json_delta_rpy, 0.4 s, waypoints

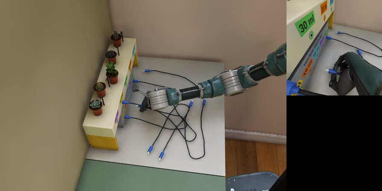R 589 -367 35, 47 -3 -88, -39 -90 -18, 2, tips 17 34 106, 19 57 108, 6 45 63, -10 42 56, -22 42 51. Base. Camera 632 421 1134, -4 -61 -79, -99 14 -5

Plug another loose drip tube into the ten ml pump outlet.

{"arm": {"position": {"x": 20.6, "y": 4.7, "z": -5.3}, "rotation": {"roll": 1.1, "pitch": -0.5, "yaw": 4.0}, "grip": 0.00, "thumb": {"thumb_x": 1.1, "thumb_y": 8.9, "thumb_z": -4.2}, "index": {"index_x": 1.0, "index_y": -8.8, "index_z": -4.9}, "middle": {"middle_x": 0.0, "middle_y": 0.1, "middle_z": 0.0}, "ring": {"ring_x": 0.0, "ring_y": 1.8, "ring_z": -0.8}, "little": {"little_x": 0.4, "little_y": 0.0, "little_z": -0.2}}, "base": {"forward": 0.1, "left": 0.0, "turn_left": 0.0}}
